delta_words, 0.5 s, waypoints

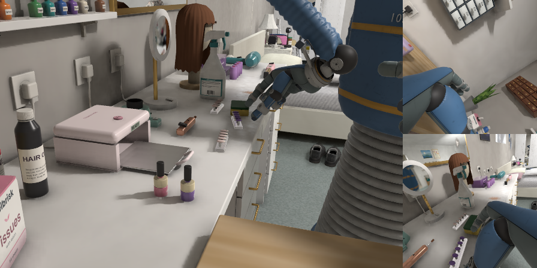R 180 351 1183, -68 73 -2, -3 0 100, 74, tips 27 7 198, 27 142 199, 11 70 120, -18 65 106. L 318 120 577, -97 -1 25, 25 1 97, 154, tips 26 17 196, 37 -167 199, 7 -168 200, -22 -169 194. Camera 1169, 1 35 93, 100 -2 0

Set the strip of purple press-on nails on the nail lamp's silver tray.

R right 1 up 1 away 1 close 1i500500500m500500500r500500500 L up 2 away 2
